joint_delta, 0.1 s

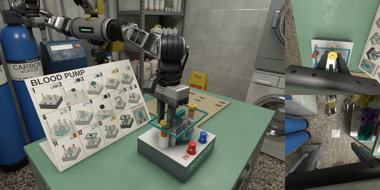R joints 121 52 -90 128 -59 97 -102, 295 -171 314, 0 0 -100, 0 100 0, 110. L joints 70 63 -45 37 63 -99 128, 426 647 162, 0 -1 -100, -35 -94 1, 27. Torso joints 479. Base. Camera 841 825 440, -78 -48 -40, -53 85 1

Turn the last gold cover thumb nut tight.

L504500493498503501245473 B500500500
